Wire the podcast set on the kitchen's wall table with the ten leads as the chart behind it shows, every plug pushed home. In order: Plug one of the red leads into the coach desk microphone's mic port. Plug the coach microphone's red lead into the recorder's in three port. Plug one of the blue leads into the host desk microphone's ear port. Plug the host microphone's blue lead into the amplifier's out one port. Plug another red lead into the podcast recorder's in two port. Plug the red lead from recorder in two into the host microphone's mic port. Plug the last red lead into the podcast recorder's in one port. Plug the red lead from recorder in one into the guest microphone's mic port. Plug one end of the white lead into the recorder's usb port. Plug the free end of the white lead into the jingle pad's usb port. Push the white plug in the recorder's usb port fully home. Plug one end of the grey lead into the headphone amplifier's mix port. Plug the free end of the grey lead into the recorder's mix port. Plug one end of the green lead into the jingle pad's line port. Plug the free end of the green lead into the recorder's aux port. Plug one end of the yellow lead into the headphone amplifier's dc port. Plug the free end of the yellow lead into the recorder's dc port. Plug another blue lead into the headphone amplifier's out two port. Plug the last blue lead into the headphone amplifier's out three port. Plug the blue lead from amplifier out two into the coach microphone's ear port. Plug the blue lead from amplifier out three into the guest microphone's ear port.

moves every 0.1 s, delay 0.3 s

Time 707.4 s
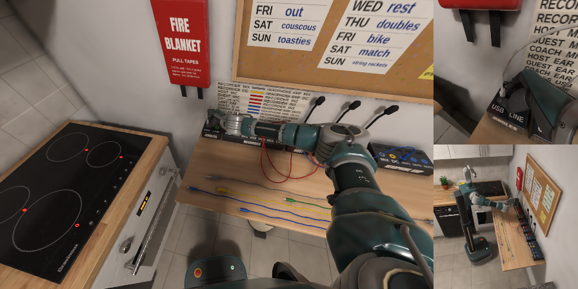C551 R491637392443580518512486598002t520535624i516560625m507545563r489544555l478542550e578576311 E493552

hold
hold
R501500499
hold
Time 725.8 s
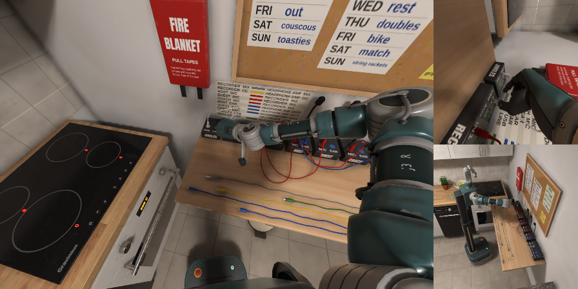C551 R513631376517565574402500522010t515529625i515565626m506543574r490540566l478539559e590550307 E493552

R505509515501500500500
R504506513
R503502511
R502500509
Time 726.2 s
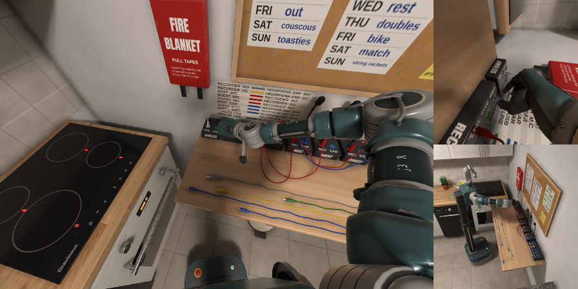C551 R515633380517564574403500522008t515530625i515563626m506543574r490540566l478539559e589552308 E493552

R501500507
R500499503
hold
hold
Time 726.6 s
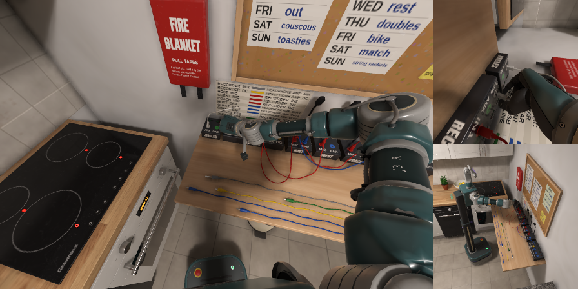C551 R516634385517564575403500522008t515530625i515563626m506543574r490540566l478539559e588554308 E493552

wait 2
R499500500t500506500i500494500
hold
Rt500506500i501493500
R499499499t500506500i501493500
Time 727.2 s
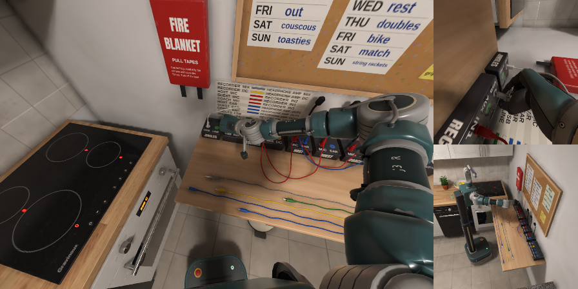C551 R517634386517564575403500522007t515531625i515562626m506543574r490540566l478539559e588554308 E493552

Rt500501500
Rt501506498i501493498m500500499
Rt501512496i502488495m500500497r500500497l501500498
Rt502517493i503486493
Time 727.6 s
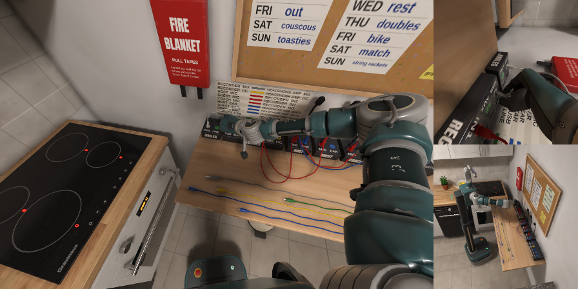C551 R516634386517564575402500522000t515536625i516557627m506543574r490540566l478539559e588554309 E493552

Rm500500497r500500497l501500497
R499499498501500500500t502517494i503484494m500500497r500500497
R498500496503500499500t501515495m500500497l501500498
R498501495504500499500t501514496m500500497r500500497l500500498
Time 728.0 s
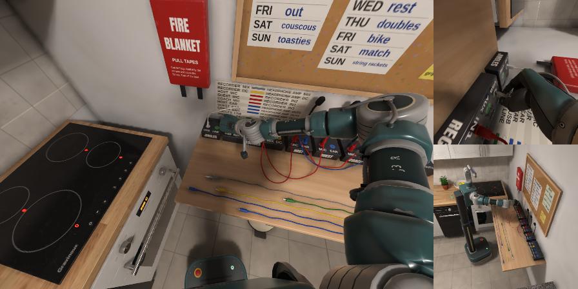C551 R517634386517564575402500522000t515538624i517556626m506543571r490540563l479539557e588554308 E493552

R497501495505500499500e501506499
Rm500500497r500501497l500500498e501505499
R498501497
Rt503514495m500500497r500501497l500501498
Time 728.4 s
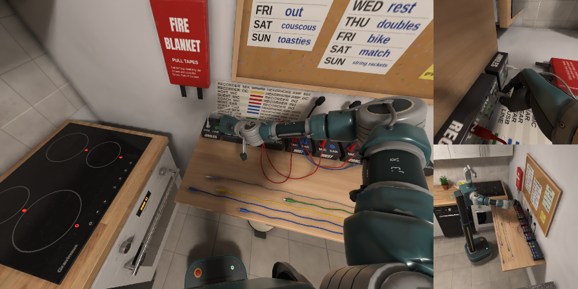C551 R516634385518560578403500522000t515538624i518557626m506544568r490540560l479539555e589556308 E493552

hold
R500501498500500500500
Rm500501498r500501499l500501499
hold
R499501498
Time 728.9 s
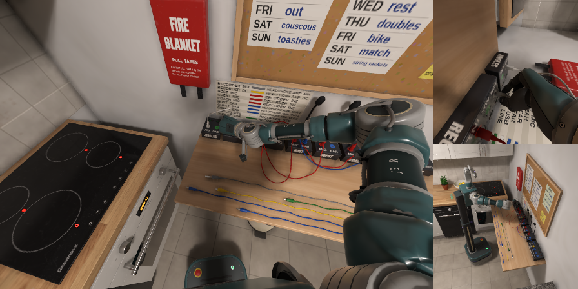C551 R516634385518559579403499522000t515538624i518557626m506544565r490541557l478540553e589557308 E493552

Ri501482493r499501499l500501499
R499501498500500502500t505522491i503474488m500500501r499501500
R501501498501500505500t506529486i506467483
R502502498502500508500t507530486
R502505498502500509500m500501500r500501500
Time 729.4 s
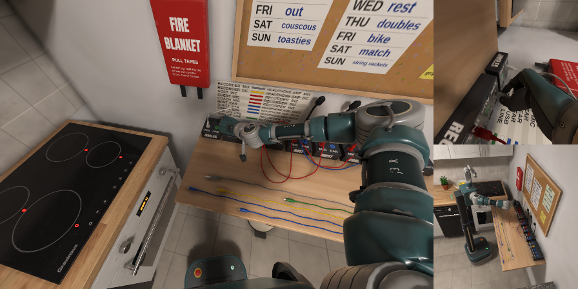C551 R516634385518559579403499522000t514538624i516556626m506545563r490542556l478542551e589558307 E493552

R503508498501500508500i507468483
R503511497
R502512497500500501500
hold
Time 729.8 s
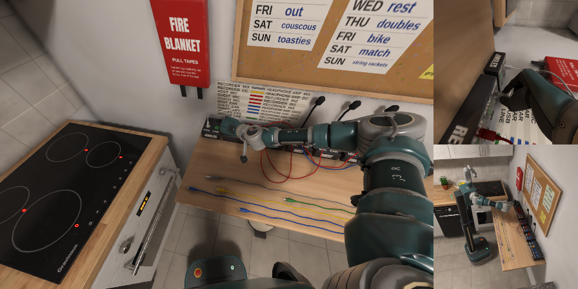C551 R516635385512558581403490522000t514539624i516556626m506545564r489543556l478542551e592564304 E493552

R500508497
R499502498
R499500498
R499500498
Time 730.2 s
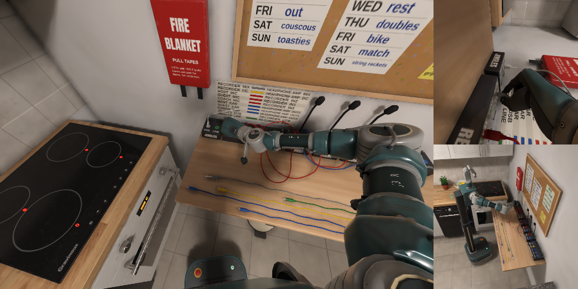C551 R517636386510557582404485522000t513539624i516556626m506545563r490543556l478542551e594568303 E493552

hold
hold
R499502498
R499504498
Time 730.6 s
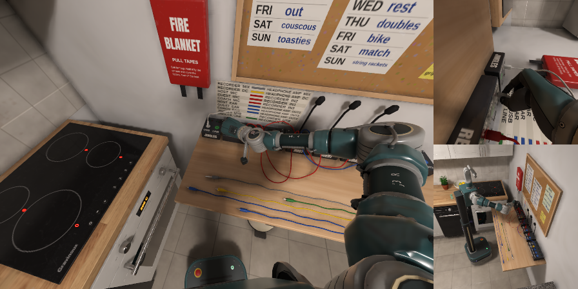C551 R516636385510558581404486522000t514539624i516556626m506545563r490543556l478542551e594567302 E493552

R498505498
R498507498e497502502
R499508498t509529486m500500499r500500499
hold
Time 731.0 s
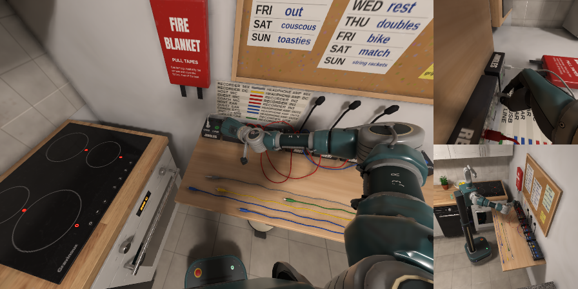C551 R516636385510557581404486522000t514539624i516556626m506545563r490543556l478542551e594568303 E493552

R500504498
R499501498
R499501498
hold
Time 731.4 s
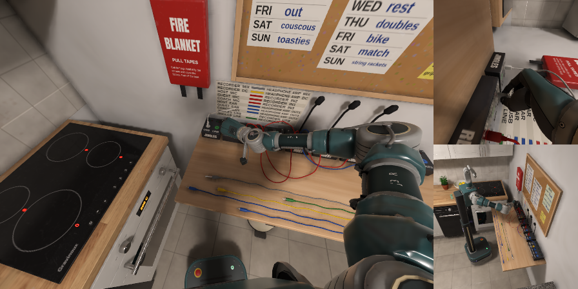C551 R516636386510557582404485522000t513539624i516556626m506545563r490543556l478542551e593568304 E493552

hold
hold
hold
R499503497
R498504496
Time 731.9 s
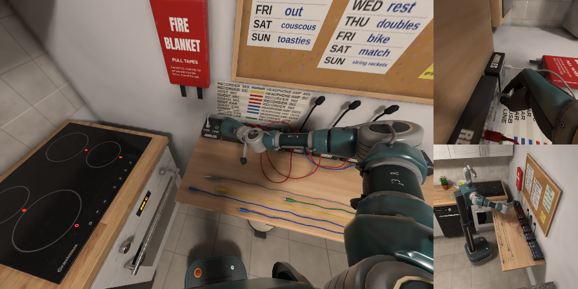C551 R516636385510558581404486522000t514539624i516556626m506545562r490543556l478542551e593567303 E493552

R498505496t510529486
R498506496
R499504497
R499501498
R499500499
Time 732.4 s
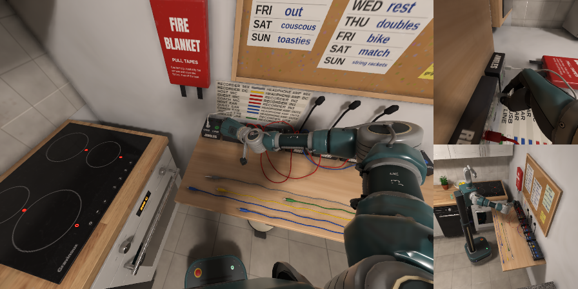C551 R516636385510557581404486522000t513539624i516556626m506545562r490543556l478542551e593567303 E493552

hold
hold
hold
hold
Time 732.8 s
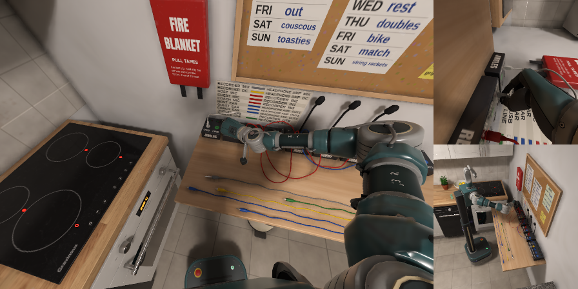C551 R516636385510558581404486522000t514539624i516556626m506545562r490543556l478542551e593567303 E493552

Rt505515494i503483493
Rt499500500i500499500
Rt500499500i500501500
Rt501499500i500502500
Rt501499500
Rt501498500i500502500
Rt501493500i499507499m500499504r500498504l501498503
Ri499506499m500500505r500499504l500499503
Rt501496500i499504499m500499504r500498507l501497504
